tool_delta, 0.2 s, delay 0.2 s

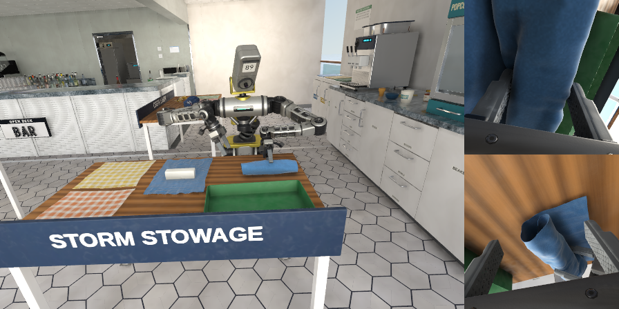R -55 444 1172, 42 91 -7, 18 0 98, 90. L 168 532 1154, 2 56 -83, 1 -83 -56, 58. Base. Camera 1377, -2 38 93, 100 6 0

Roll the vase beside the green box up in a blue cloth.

R500500500 L500495472512500500529 B500500500
